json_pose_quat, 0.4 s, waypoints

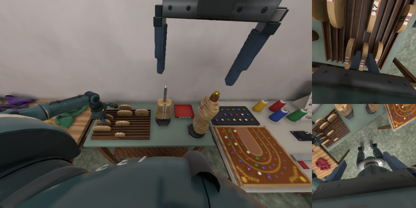R 288 16 1340, 0 0 -100, 0 -100 0, 110. L 392 492 838, 0 0 -100, -95 -31 0, 21. Base. Head 18 46. Camera 106 26 1432, 66 22 -72, 32 -95 0
{"right": {"position": [0.288, 0.016, 1.340], "rotation": [0.000, -1.000, 0.000, 0.000], "gripper": 0.110}, "left": {"position": [0.392, 0.492, 0.838], "rotation": [0.000, -0.810, 0.587, 0.002], "gripper": 0.021}, "base": [0.000, 0.000, 0.000], "head": [0.321, 0.805]}

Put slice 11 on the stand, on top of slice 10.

{"left": {"position": [0.391, 0.491, 0.836]}}
